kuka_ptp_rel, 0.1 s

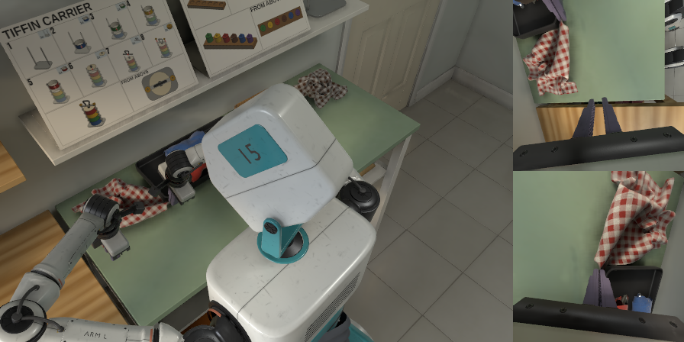R joints 95 17 -107 84 -103 70 -12, 581 -73 818, 34 -4 -94, 93 -11 34, 2. L joints 112 45 -111 110 -90 72 -30, 498 189 902, 26 -2 -96, -96 7 -26, 18. Torso joints 290. Base. Camera -232 390 1942, 47 -49 -74, -72 -70 0

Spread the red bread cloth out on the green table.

R: PTP_REL {A1 -0.15, A2 -1.03, A3 0.21, A4 -0.76, A5 0.05, A6 -0.17, A7 -0.34}
R: GRIP(0.0)
L: PTP_REL {A1 1.08, A2 1.08, A3 -1.11, A4 0.90, A5 0.10, A6 -0.24, A7 0.54}
SET_base({forward 0.0, left 0.0, turn_left -0.67})
